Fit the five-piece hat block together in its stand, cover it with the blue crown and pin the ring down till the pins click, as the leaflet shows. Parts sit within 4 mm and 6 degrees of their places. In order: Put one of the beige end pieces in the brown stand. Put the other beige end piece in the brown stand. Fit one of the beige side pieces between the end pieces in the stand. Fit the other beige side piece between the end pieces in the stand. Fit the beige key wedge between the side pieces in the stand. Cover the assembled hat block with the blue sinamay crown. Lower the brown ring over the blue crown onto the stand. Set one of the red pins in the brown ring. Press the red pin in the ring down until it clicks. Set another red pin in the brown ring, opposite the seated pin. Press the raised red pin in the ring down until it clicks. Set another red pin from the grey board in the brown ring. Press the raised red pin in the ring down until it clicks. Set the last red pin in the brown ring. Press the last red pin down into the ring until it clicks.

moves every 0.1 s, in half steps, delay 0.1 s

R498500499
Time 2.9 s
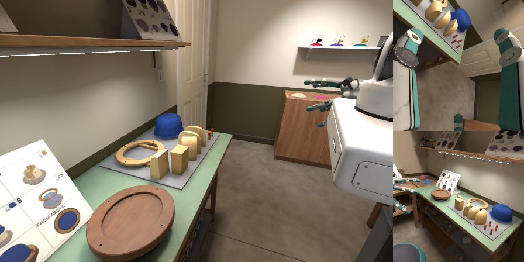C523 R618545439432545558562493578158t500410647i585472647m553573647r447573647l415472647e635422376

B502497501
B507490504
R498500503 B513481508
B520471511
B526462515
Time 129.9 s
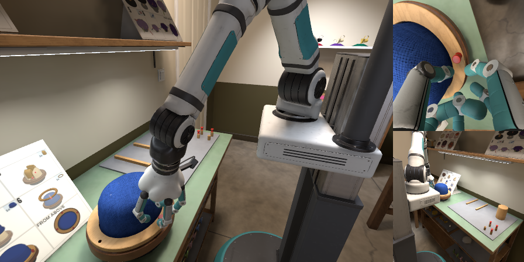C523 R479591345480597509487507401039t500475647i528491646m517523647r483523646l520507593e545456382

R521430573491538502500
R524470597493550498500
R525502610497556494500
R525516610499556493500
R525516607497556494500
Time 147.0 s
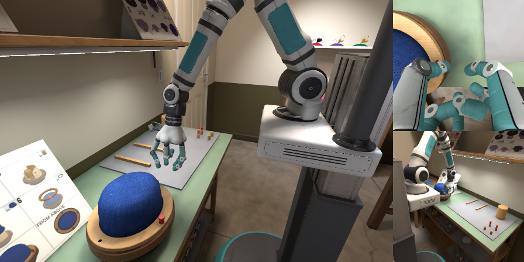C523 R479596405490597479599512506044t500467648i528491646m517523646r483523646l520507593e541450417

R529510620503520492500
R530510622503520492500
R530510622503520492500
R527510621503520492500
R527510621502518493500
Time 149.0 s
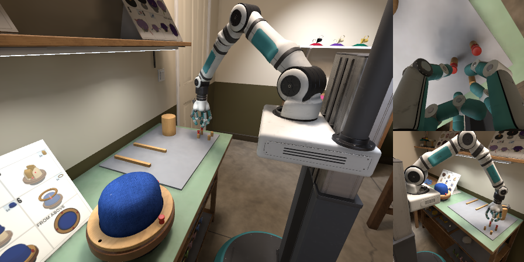C523 R508607534499600496589499454041t500471646i528491646m517523646r483523646l520507593e549472477

R508526536
R502518511
R501506501501500499500
hold
hold
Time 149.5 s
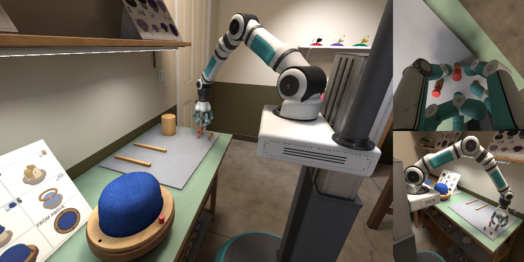C523 R511612545500600499588500452041t500471646i528491646m517523646r483523646l520507593e549479482

hold
hold
R499496496
hold
hold
hold
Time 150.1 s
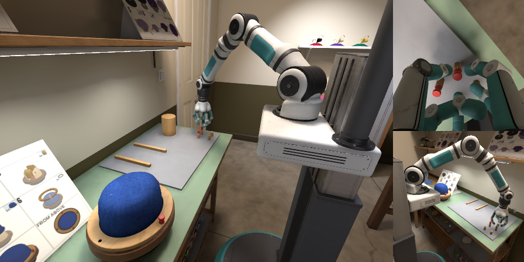C523 R511612544500600500588500452041t500471646i528491646m517523646r483523646l520507593e549478482

R502514496
R502530493
R500534494
R500526497
R501514499
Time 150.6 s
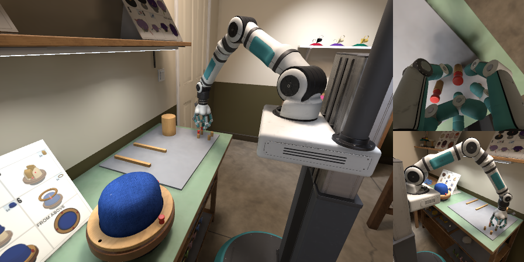C523 R511617544500600500588500452041t500471646i528491646m517523646r483523646l520507593e548481483

R501504499
hold
hold
Rt500509502m496494501r504495501
hold
Rt500511500r504495500
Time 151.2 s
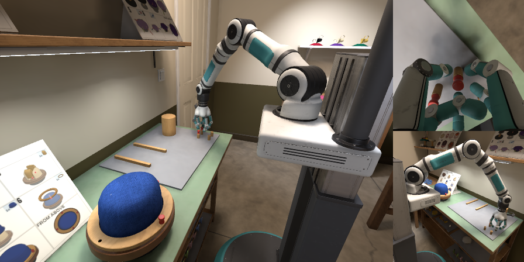C523 R511619544500600500588500452039t500472647i528491646m516522647r484522646l520507593e548483484

Rt500509498m496494500r504494500
Rm496494499r504494500
Rm495493499r504494500
Rm494493498r505493498
Rt500502500m494492497r506492497
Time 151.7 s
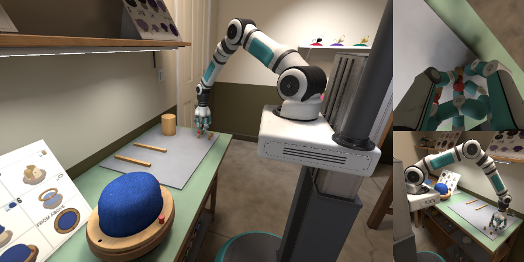C523 R511619544500600500588500452017t500485647i528491646m510513647r490514647l520507593e548483484

Rm494491495r506492496
Rt500503500m494491495r506492496
Rt500505498m494492495r507492495
Rt500507497r507493495
R501496499t500509495
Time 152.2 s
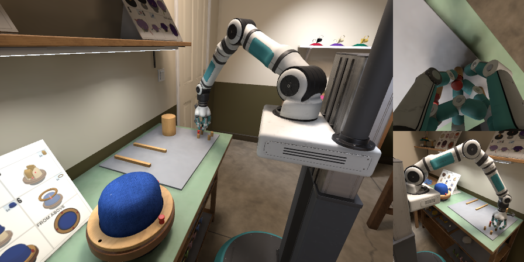C523 R511619544500600500588500452008t500484648i528491646m507507646r494507646l520507593e548483484

R501484499t500511493
R501466499t500512491
R501446499
R499434490
R486434464499492499500
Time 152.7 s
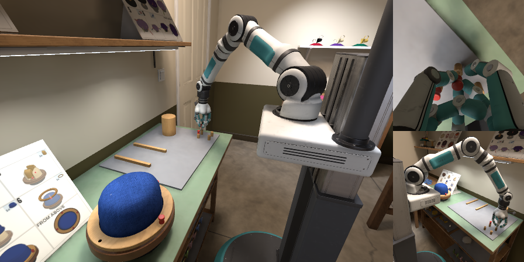C523 R511613544500600500588500452007t500485646i528491646m507508646r494508646l520507593e549479482

R472444434496482498500
R457464406493474495500
R450482389489468494500
R447490383489464494500
R447490383489464494500
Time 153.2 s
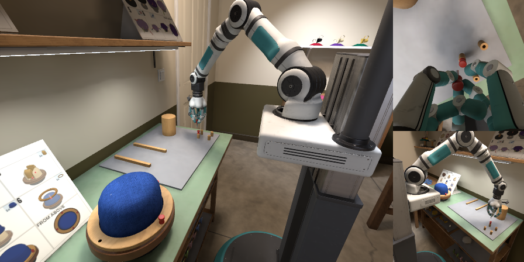C523 R502601525503600496595496469007t500485646i528491646m507508646r494508646l520507593e546468470

R448490382489462494500
R448492382490462495500
R447492383492460497500
R447492383490458495500
R448490385490458498500
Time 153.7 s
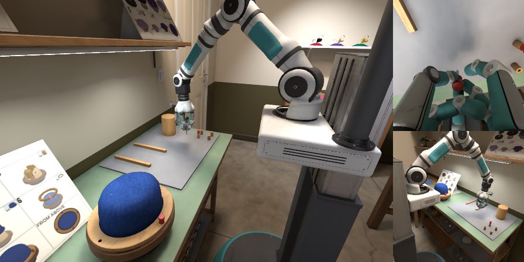C523 R487599493511599490599489505007t500485646i528491646m507508646r494508646l520507593e537464456

R448492385490458498500
R448492385493458498500
R447492383493458498500
R447490383492458500500
R448490385493458501500
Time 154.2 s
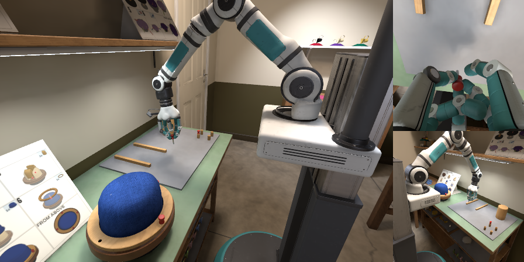C523 R473597462518598490589488544007t500485646i528491646m507508646r494508646l520507593e529464441

R448490385494458503500
R450490383494458503500
R448492385493460504500
R450492386493460504500
R450490386494462505500
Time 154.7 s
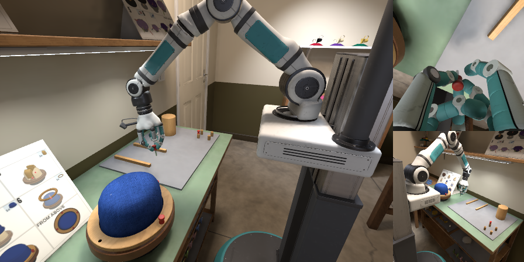C523 R459595433521598492567491573007t500485646i528491646m507508646r494508646l520507593e522467425

R448490385494464505500
R448490385494464508500
R451492385494466508500
R451490385493468510500
R451490388494468511500
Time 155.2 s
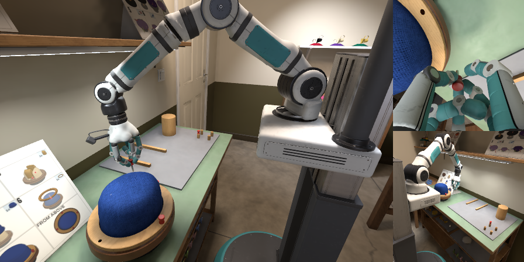C523 R443593398518598495535498594007t500485646i528491646m507508646r494508646l520507593e516474410

R456496399494472511500
R464504416494478508500
R479524451496488504500
R494540484499496501500
R500532500
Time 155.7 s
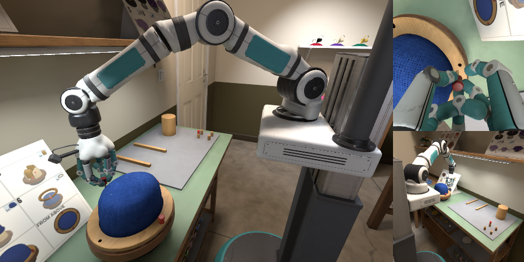C523 R432593374512599494513504599007t500485646i528491646m507508646r494508646l520507593e512484399

hold
R504498502
hold
hold
R505502506500498500500
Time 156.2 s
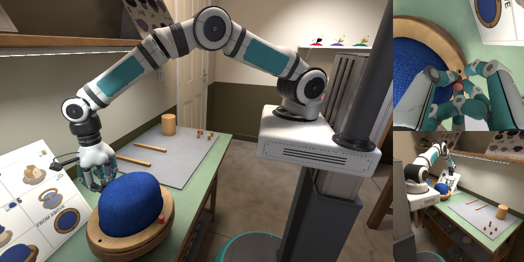C523 R432599374512599494513504599007t500485646i528491646m507508646r494508646l520507593e511486398

R507504510
R507508507
R504510504
R501512501
R500510500
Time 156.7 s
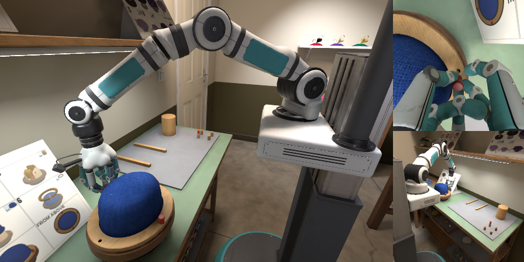C523 R433601375513599494512504599007t500485646i528491646m507508646r494508646l520507593e511487399

R501506499
R503502500
R503502503
R505502506
R506502503
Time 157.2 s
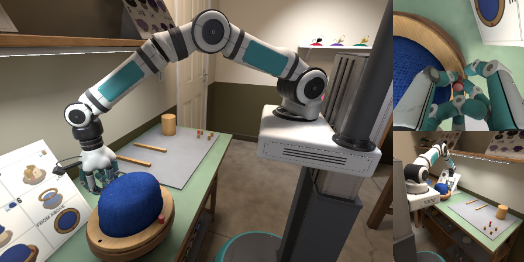C523 R432603375512599494512504599007t500485646i528491646m507508646r494508646l520507593e510488398

R507502499t500501502
R507504496497500494500t500502503
R509506495496500490500t500505502
R507512499495500488500t500508499m494495496
R504512502495500491500t500512495
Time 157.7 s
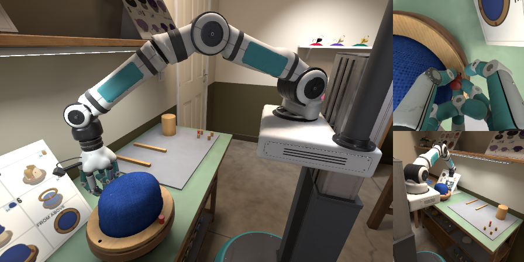C523 R433604374516598493512506599007t500482650i528491646m507505645r495506645l520507593e509490398

R503510503497500494500t500514491m495497497l500499501
Rt500503496
Rt500500496
Rt500501495
Rt500491498m504506500r496506500
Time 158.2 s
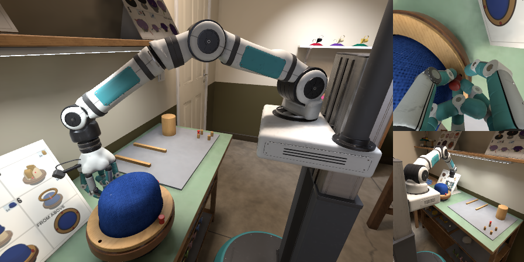C523 R433605374520597490512507599008t500481649i528491646m507505644r494505645l520506593e508493399

Rt500490498
Rt500490498l500501500
Rt500487500m504506500r496506500l499501500
Rt500493502m504506500r496506500
Rm504506500r496506500l498501501
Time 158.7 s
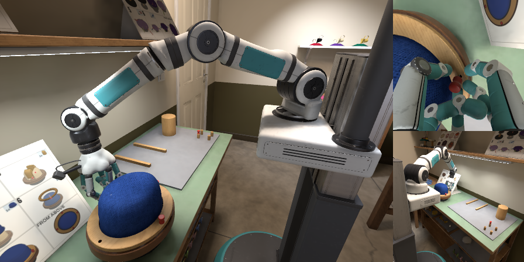C523 R433606374521597490512507599025t500469645i528491646m510511644r490511644l520507593e508494399

Rm504506499r496506499l498500502
Rt500501500m504506499r496506499l498499503
Rt500501500m505506500r495506500l499498503
Rl500498503
Rl501498502
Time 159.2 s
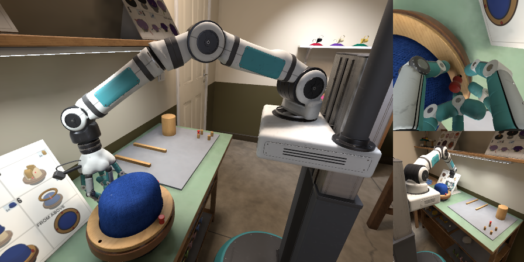C523 R433606374521597490512507599039t500464648i528491646m516518643r485518643l519507593e508494399

Rl502499501
Rl502500499
Rl502501497
Rl500502496
R503496503t500502500m499501501r500501501l499501498
R504496504t500504499m499501502r501501502l499501500
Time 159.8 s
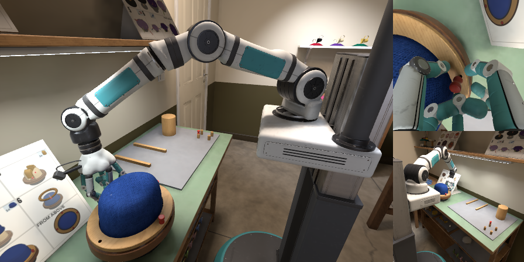C523 R433606374520597490512507599045t500465648i528491646m519522644r482522644l521506592e508494399

Rt500504499l499500501
R503498503l499500502
Rl498499503
Rl498499503
R506486503l498499503
R508466509
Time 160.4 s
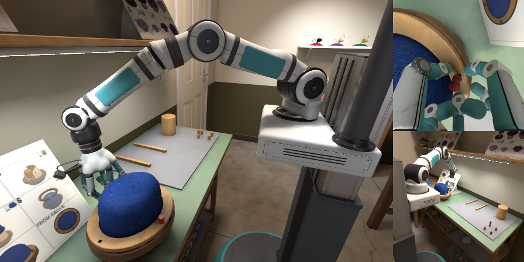C523 R433605374520597490512507599043t500469647i528491646m518523646r483523646l520506594e508493399

R509460519l499500500
R507470531t500501500l501500498
R504488531t500502500m499500501r500500501
R503506519l502501498
R503514503
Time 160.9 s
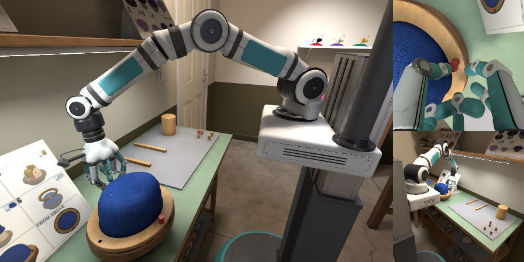C523 R435599380520597490512507599043t500470647i528491646m518523646r483523646l519506594e510487402

R503518497t500501500
R504524499
R506528500t500499502
R506524500t500497503
Rt500496503
